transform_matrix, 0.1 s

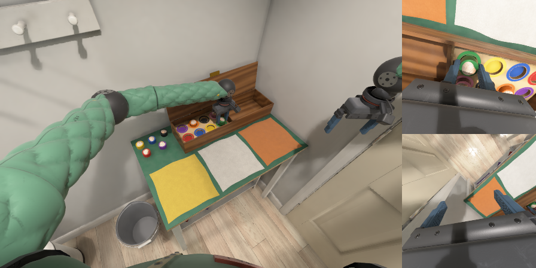R 563 -480 343, 0 0 -100, 0 100 0, 110. L 845 -91 86, 0 0 -100, -53 85 0, 41. Base. Head 2 50. Camera 142 -2 812, 64 2 -77, 3 -100 0
right matrix: -1.000 0.001 -0.002 0.563 0.001 1.000 0.003 -0.480 0.002 0.003 -1.000 0.343; gripper: 0.110
left matrix: -0.850 -0.527 -0.001 0.845 -0.527 0.850 0.003 -0.091 -0.001 0.003 -1.000 0.086; gripper: 0.041
base: 0.000 0.000 0.000
head: 0.035 0.872

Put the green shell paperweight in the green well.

left matrix: -0.850 -0.527 -0.001 0.845 -0.527 0.850 0.003 -0.091 -0.001 0.003 -1.000 0.081; gripper: 0.035
